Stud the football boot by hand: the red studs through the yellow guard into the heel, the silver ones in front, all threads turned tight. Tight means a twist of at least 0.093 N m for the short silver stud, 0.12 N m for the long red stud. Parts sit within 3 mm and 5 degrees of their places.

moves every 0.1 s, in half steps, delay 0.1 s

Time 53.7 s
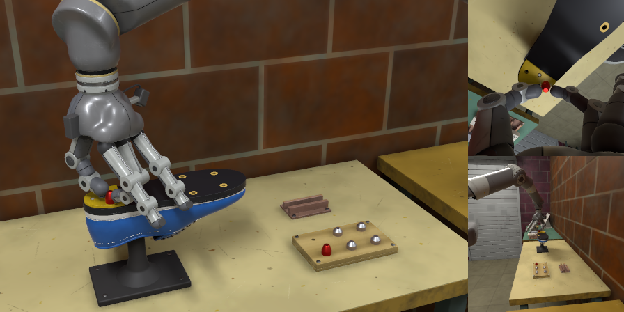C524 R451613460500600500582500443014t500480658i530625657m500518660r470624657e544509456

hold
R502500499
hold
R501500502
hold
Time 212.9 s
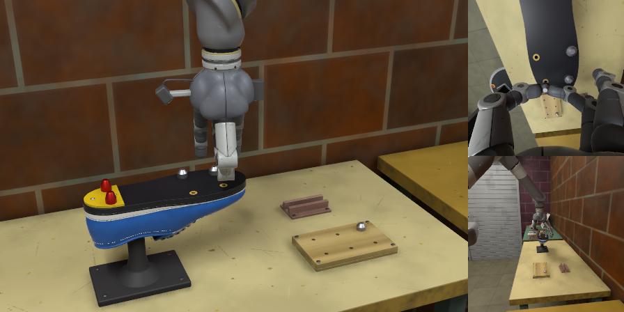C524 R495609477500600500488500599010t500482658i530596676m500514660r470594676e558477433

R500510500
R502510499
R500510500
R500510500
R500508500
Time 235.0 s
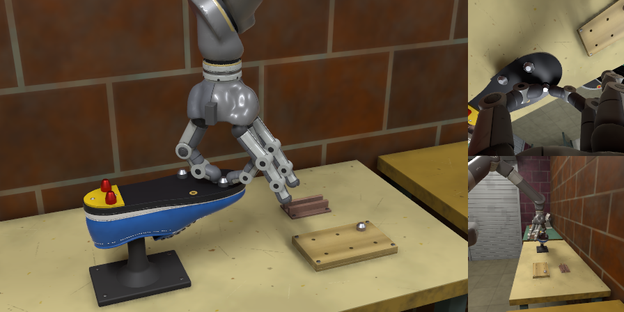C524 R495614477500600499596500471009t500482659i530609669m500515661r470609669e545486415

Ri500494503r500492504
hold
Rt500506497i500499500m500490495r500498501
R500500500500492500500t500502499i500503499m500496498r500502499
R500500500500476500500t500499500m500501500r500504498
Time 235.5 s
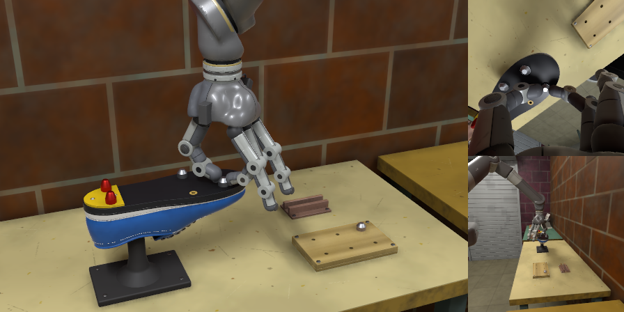C524 R495614477500600500589500455009t500482659i530600674m500515661r470598675e545486414

R500500500500442500500t500498500i500502499m500502500r500503499
R500500500500408500500t500497500m500503500
R501500502500394500500
R501500502500392500500i500503498m500502500r500502498
R500500500500392500500t500500499i500512492r500512492
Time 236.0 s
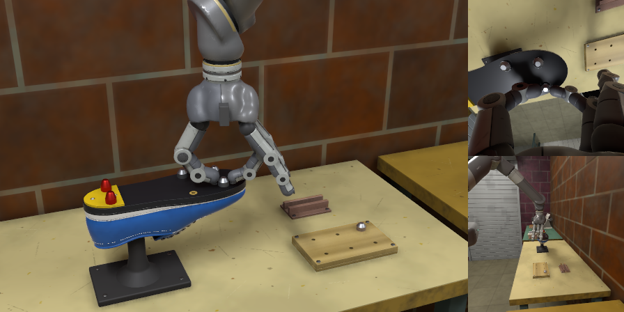C524 R495614477500600500599500516014t500480659i530603673m500517661r470602673e548483420

R500498500500392500500i500514490m500500499r500515490
R501500502500392500500i500514490r500516489
R501500502500394500500t500501500i500511491r500512491
R498500501500394500500i500507494r500508493
R500500500500400500500i500504496r500505496
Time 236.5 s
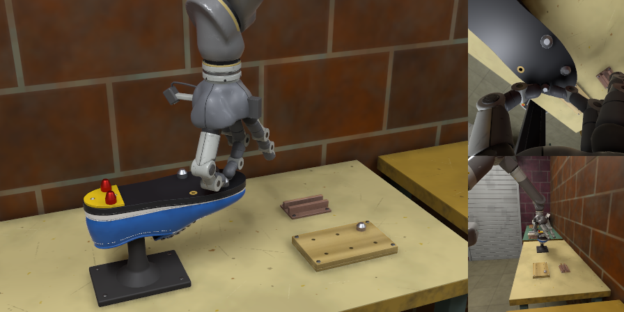C524 R495614477500600500535500594014t500480658i530620661m500517660r470619661e554480430

R500498500498438501500
R500498500498480501500i500502499
hold
hold
R502500499500510500500t500504500m500496500
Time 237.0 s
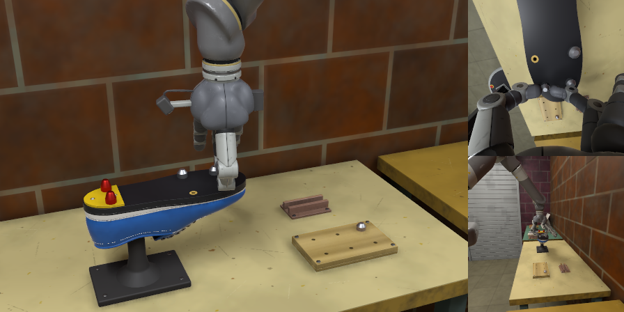C524 R495614477500600500487500599014t500480658i530625657m500517660r470625657e557479435

R502500499500524500500t500505500m500495500
R502500499500558500500t500505500m500495500
R500502500500592500500t500500499m500499499
R500502500499606498500t500506495i500497503m500488493r500498502
R500502500499608498500t500513491i500494506m500478486r500495505
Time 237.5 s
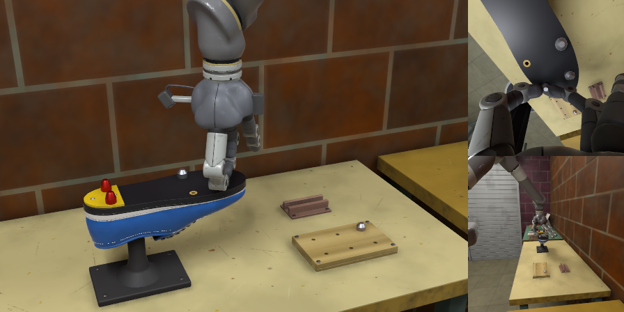C524 R495613477500600500520500598010t500483659i530625657m500515661r470625657e555480431

R500502500500608500500t500518488i500493506m500471480r500491507
R502500499502608499500i500492506r500491507
R502500499502608499500t500519488i500492506r500492506
R500502500500608500500i500492506r500492505
R500502500500608500500i500492505m500471479r500492505
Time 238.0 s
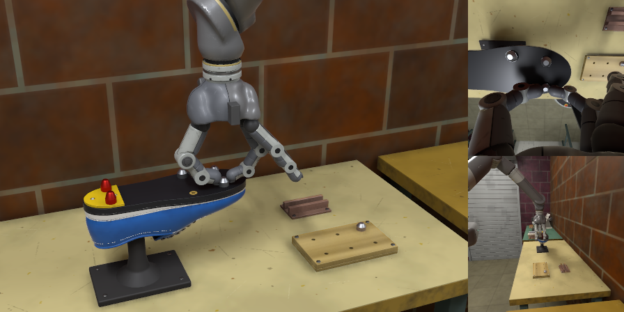C524 R495614477500600500598500522009t500482658i530615665m500515661r470614665e549483420

R500502500500600500500i500492505r500492505
R500502500500560500500i500492505r500492505
R502502499499518498500i500492505r500492505
R500502500499502498500i500493504r500493504
hold
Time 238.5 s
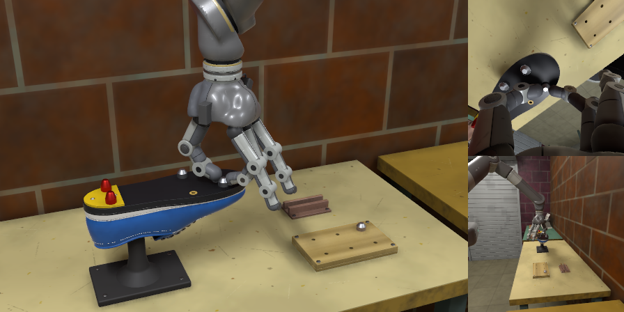C524 R495614477500600500589500454009t500482659i530603673m500515661r470602673e544486413

R500500500500500500500
hold
hold
hold
R500500500500482500500t500516490i500499500m500474483r500499500
R502502499500462500500t500507496m500488494
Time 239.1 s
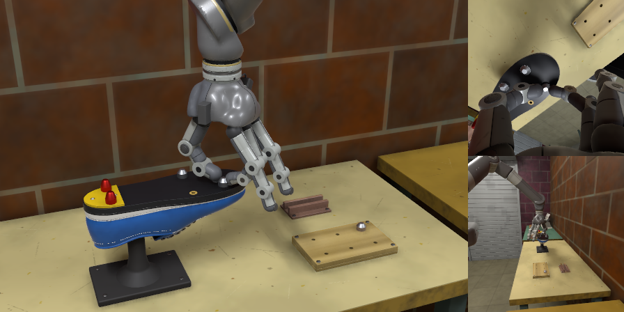C524 R495614477500600500589500454009t500482659i530599675m500515661r470598675e544487413

R502502499500434500500t500499500i500501500m500501500r500501500
R502502499500406500500t500498500i500501500m500502500r500501500
R501502502500394500500t500497500m500503500
R499500503500392500500t500497500m500503500
R500498500500392500500
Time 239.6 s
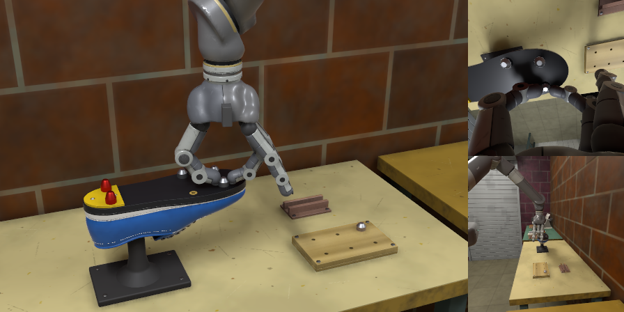C524 R495614476500600500599500512011t500481658i530599675m500516661r470598675e548483421

R500498500500392500500t500499500i500511493r500512493
R501500502500392500500t500501500i500514491r500519488
R499500503500400500500i500515490r500519487
R500500500500440500500i500515489m500500499r500515489
R500500500500480500500t500501499i500512491r500509492
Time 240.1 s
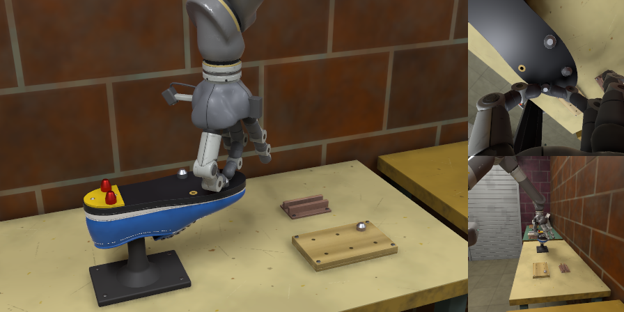C524 R495614477500600500532500595015t500480658i530611667m500518661r470614666e554480430

Ri500509493r500506495
R500500500
Rt500504500m500496500r500502498
R502500499500508500500t500504500m500495500
R500500500500520500500t500504500
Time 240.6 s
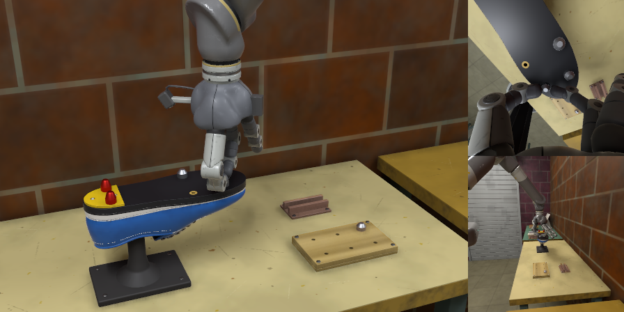C524 R495614477500600500523500597013t500481658i530624657m500517660r470624658e554480431

R501500502500550500500t500500499m500499500
R502502499500580500500t500506496i500498502m500489494r500497503
R502502499500592500500t500513491i500495505m500479486r500494505
R502500499500594500500t500518488i500491507m500472480r500493506
R502500499500596500500i500491507r500492506
